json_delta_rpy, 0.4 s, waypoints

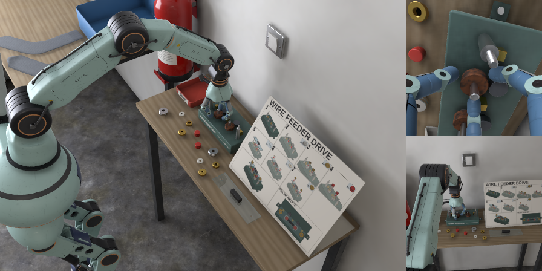R 597 -49 67, 1 0 -100, 97 -24 1, 42, tips 0 -29 147, 25 14 147, -25 14 146. Base. Camera -75 -1178 1361, 32 60 -73, 88 -47 1

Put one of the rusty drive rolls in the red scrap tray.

{"arm": {"position": {"x": 0.2, "y": 0.2, "z": 0.3}, "grip": 0.22, "thumb": {"thumb_x": 0.0, "thumb_y": 5.9, "thumb_z": 0.0}, "index": {"index_x": -4.0, "index_y": -2.0, "index_z": 0.0}, "middle": {"middle_x": 3.8, "middle_y": -2.0, "middle_z": 0.0}}}
